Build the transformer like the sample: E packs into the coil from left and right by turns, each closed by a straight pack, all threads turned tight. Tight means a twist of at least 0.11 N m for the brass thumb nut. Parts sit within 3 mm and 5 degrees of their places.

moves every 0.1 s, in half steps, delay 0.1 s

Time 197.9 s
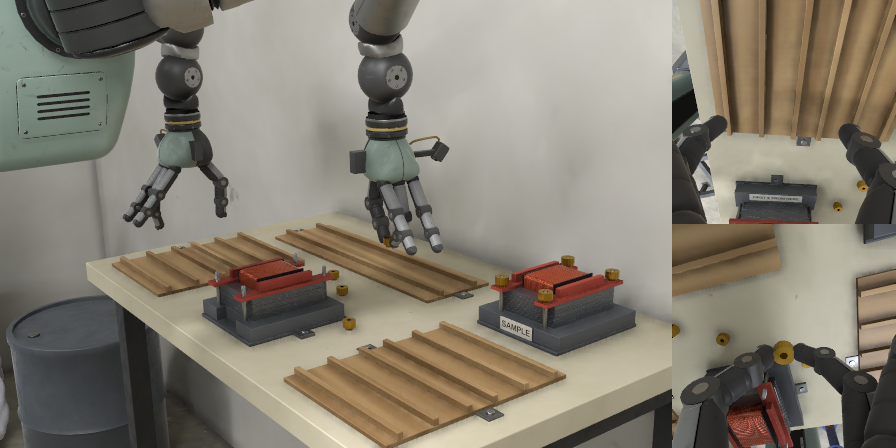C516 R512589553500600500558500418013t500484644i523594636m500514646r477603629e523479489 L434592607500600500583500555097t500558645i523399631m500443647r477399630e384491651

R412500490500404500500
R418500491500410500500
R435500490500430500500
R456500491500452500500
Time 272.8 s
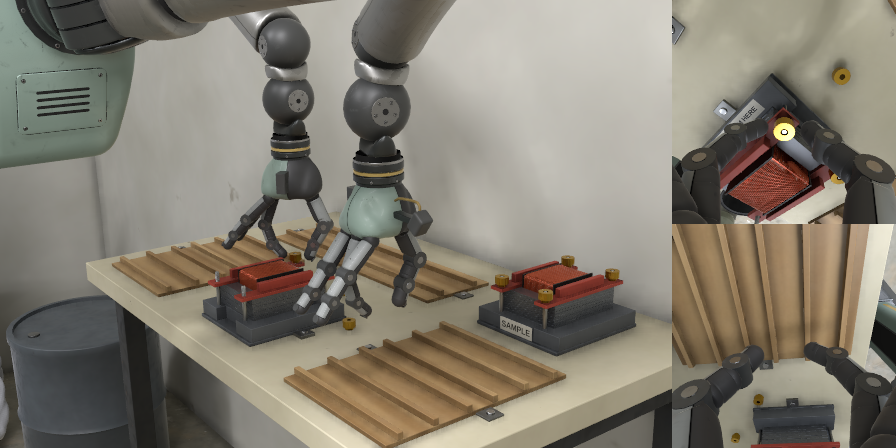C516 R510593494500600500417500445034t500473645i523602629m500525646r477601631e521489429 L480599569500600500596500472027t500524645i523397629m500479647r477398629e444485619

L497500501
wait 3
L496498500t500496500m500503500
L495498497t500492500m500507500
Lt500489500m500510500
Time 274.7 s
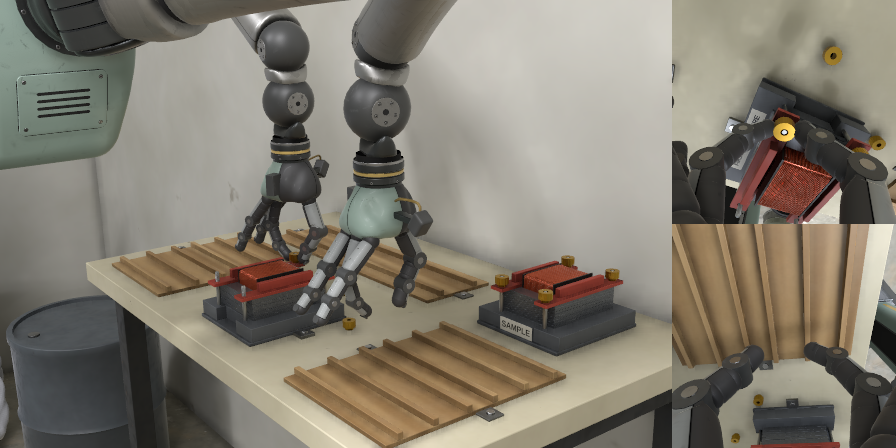C516 R510593494500600500417500445034t500473645i523602629m500525646r477601631e521489429 L480599568499600500576501435013t500517644i523410638m500485646r477410639e445481616

L499498502499540497500t500486495i500503502m500521491r500503502
L501498503501524498500t500486494i500504502m500522490r500502501
L501498503500508500500t500486494i500504502m500523489
L499498502t500485493m500524488r500502501
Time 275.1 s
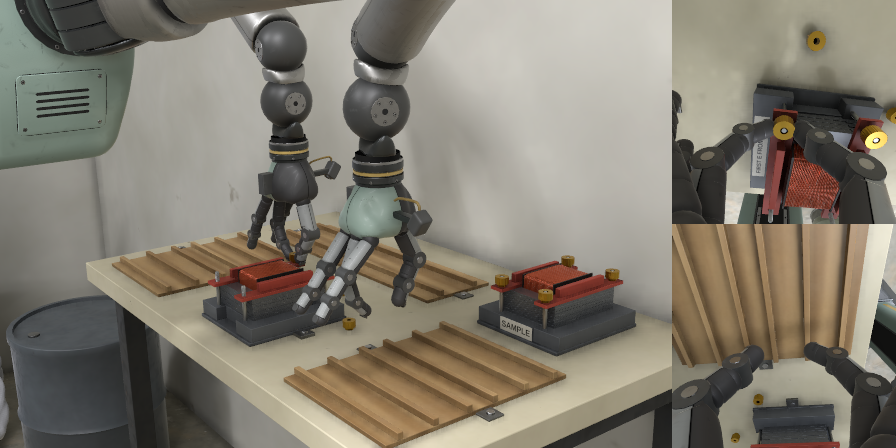C516 R510593494500600500417500445034t500473645i523602629m500525646r477601631e521489429 L480599568500600500558500419012t500516644i523414641m500486646r477414641e446480615

Lt500484493i500502502m500525487r500502501
Lt500488495i500501501m500520491
Lt500496499m500507498r500499500
L499498502500502500500t500501500i500499499m500499500
Li500499499
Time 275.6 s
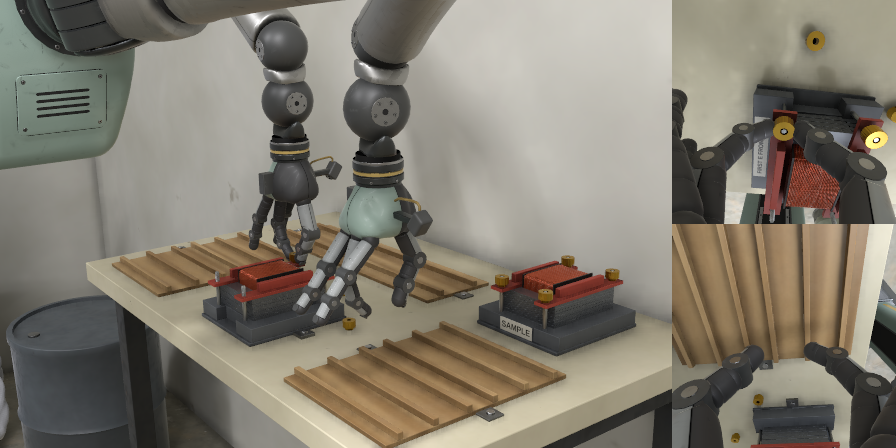C516 R510593494500600500417500445034t500473645i523602629m500525646r477601631e521490429 L480599568500600500558500419014t500517644i523416642m500485646r477414642e445480616

L497496501500498500500t500501500
L499478502500494500500m500500499
L503460502500486500500t500503500m500498500
L510464504501454498500t500507500i500494496m500493500r500495496
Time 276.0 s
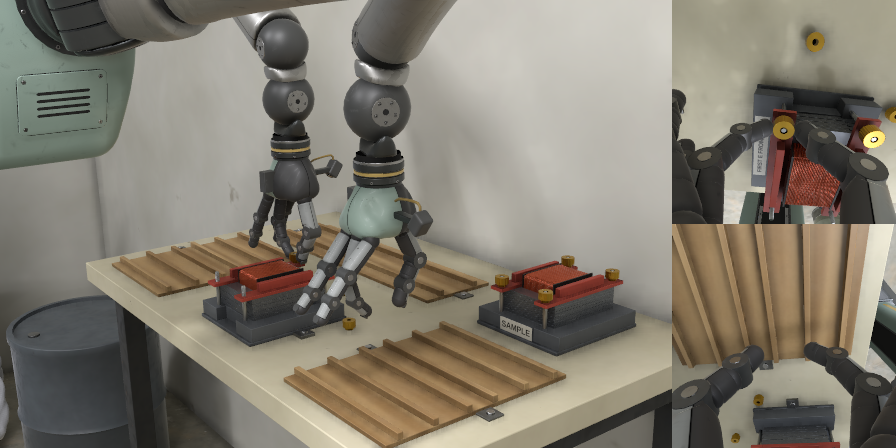C516 R510593494500600500417500445034t500473645i523602629m500525646r477601631e521489429 L481596568500600500560500420016t500518645i523415641m500484646r477414642e444478616

L516480505500420500500t500508500i500489493m500492501r500490492
L518492505500404500500i500487491r500487491
L518496505500400500500i500489492r500489492e503524507
L517498506500400500500r500493495e503520502
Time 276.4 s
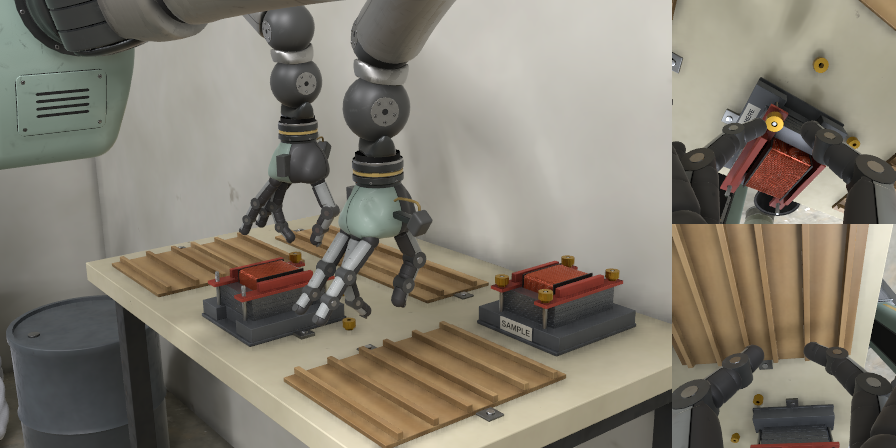C516 R510593494500600500417500445034t500473645i523602629m500525646r477601631e521489429 L485592569500600500594500467031t500525645i523404634m500476647r477403634e444481618

L517498506500400500500i500496497m500499500r500497497
L516498505501400498500i500497498r500498498
L516498505501400498500
L516500505500400500500
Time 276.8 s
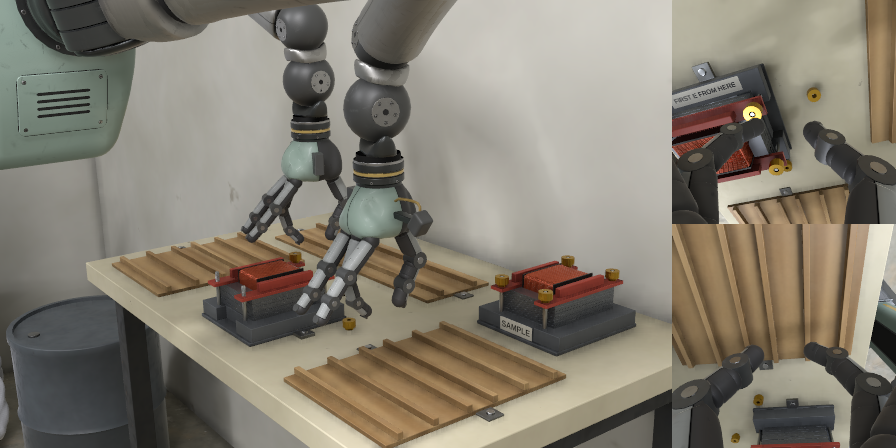C516 R510593494500600500417500445034t500473645i523602629m500525646r477601631e521490429 L489592570500600500591500540033t500526645i523398629m500475647r477400632e444486619

L516502505500400500500r500496496
L516504505500400500500e506518499
L516504505501400498500e508502491
L517508503501400498500e509508489
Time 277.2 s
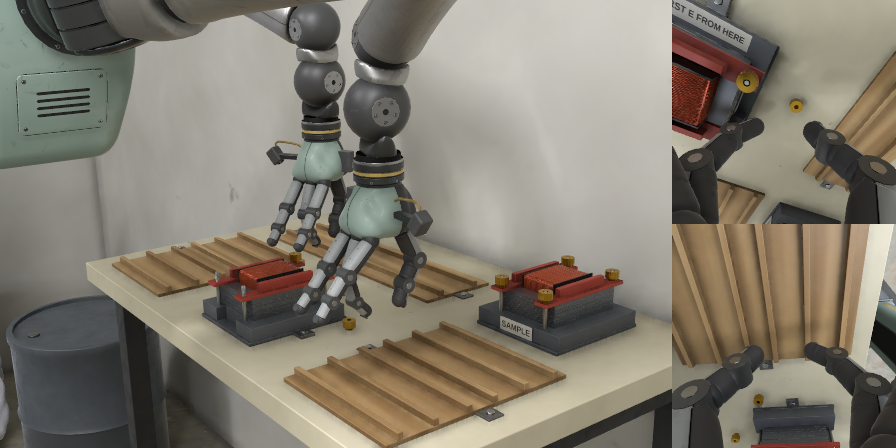C516 R510592494500600500417500445034t500473645i523602629m500525646r477601631e521489429 L493592571499600500539500592033t500526645i523397629m500475647r477400631e445490618

L517518503500404500500e508528495
L517536506498412499500e507542493
L515558507500428500500
L510560504500454500500
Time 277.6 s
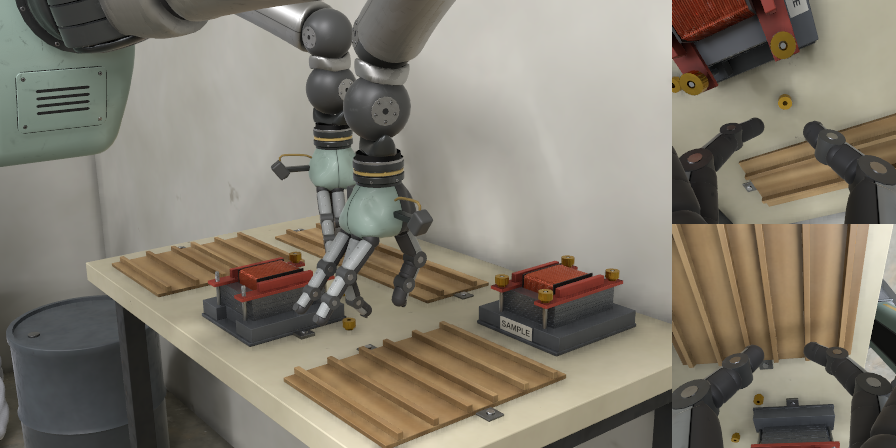C516 R510593494500600500417500445034t500473645i523602629m500525646r477601631e520490429 L497599572500600500472500596033t500526645i523397629m500475647r477400631e447499617

L506544502501478498500
L499526502
L497508501
hold
